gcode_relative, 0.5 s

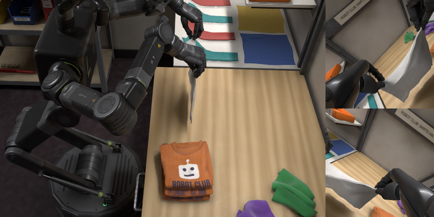R 492 -111 1128, 11 12 -99, 99 8 12, 0, tips 15 45 124, 22 53 126, 4 50 125, -13 47 122, -28 49 109. L 490 119 1103, 15 -7 -99, -94 30 -17, 1, tips 15 -38 125, 21 -53 126, 10 -56 127, -13 -47 122, -28 -49 109. Base. Camera 426 -1119 2009, -3 68 -74, 100 5 0

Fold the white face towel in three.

T1 G91 G1 X-56.1 Y-0.6 Z-4.4 A-0.7 B1.0 C-0.1 S0.4
T2 G91 G1 X-54.9 Y1.5 Z-23.9 A-3.6 B3.1 C2.5 S0.0
